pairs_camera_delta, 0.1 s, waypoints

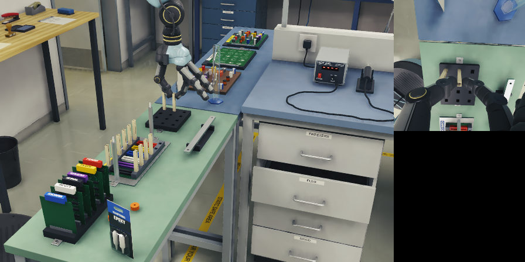R -79 -133 1644, 1 89 46, 94 15 -30, 7, tips 0 -16 176, 30 124 157, 0 14 178, -30 124 157. Camera 1470, 0 -89 -46

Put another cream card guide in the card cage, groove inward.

position x=+0 y=+1 z=+0 grip=-7 thumb thumb_x=+0 thumb_y=+2 thumb_z=+0 index index_x=+0 index_y=+0 index_z=+0 middle middle_x=+0 middle_y=-5 middle_z=+0 ring ring_x=+0 ring_y=+0 ring_z=+0
